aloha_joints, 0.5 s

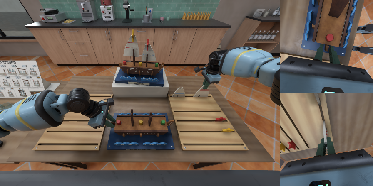R joints 120 32 -125 42 -70 74 96, 651 -438 99, 0 -13 -99, 100 1 0, 8. L joints 85 53 -76 122 81 -69 -25, 403 141 74, 0 -41 -91, -100 0 0, 20. Torso joints 433. Base. Head 0 47. Camera 180 0 543, 68 0 -73, 0 -100 0
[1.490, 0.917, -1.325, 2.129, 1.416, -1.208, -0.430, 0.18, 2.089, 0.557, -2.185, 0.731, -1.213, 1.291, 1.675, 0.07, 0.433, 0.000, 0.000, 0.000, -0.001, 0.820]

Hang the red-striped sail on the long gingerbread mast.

[1.489, 0.914, -1.325, 2.130, 1.417, -1.205, -0.429, 0.18, 2.212, 0.623, -2.189, 0.967, -1.253, 1.316, 1.703, 0.00, 0.433, 0.000, 0.000, 0.000, -0.002, 0.820]
